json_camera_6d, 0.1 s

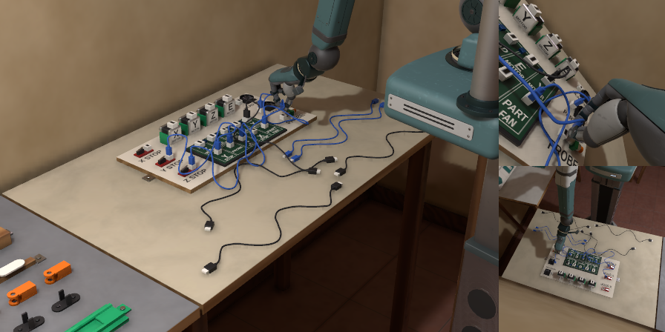R 87 -164 1952, 1 71 70, -74 -47 49, 1, tips 15 34 124, 16 57 126, 7 45 63. Base. Camera 867, -1 -87 -49
{"arm": {"position": [0.087, -0.164, 1.952], "rotation": [-0.674, 0.525, -0.520, -0.739, -0.468, 0.485], "gripper": 0.001, "thumb": [0.015, 0.034, 0.124], "index": [0.016, 0.057, 0.126], "middle": [0.007, 0.045, 0.063]}, "base": [0.000, 0.000, 0.000]}

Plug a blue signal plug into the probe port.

{"arm": {"position": [0.085, -0.161, 1.946], "rotation": [-0.677, 0.529, -0.512, -0.736, -0.517, 0.438], "gripper": 0.000, "thumb": [0.016, 0.042, 0.122], "index": [0.017, 0.049, 0.124], "middle": [0.007, 0.045, 0.064]}, "base": [0.000, 0.000, 0.000]}
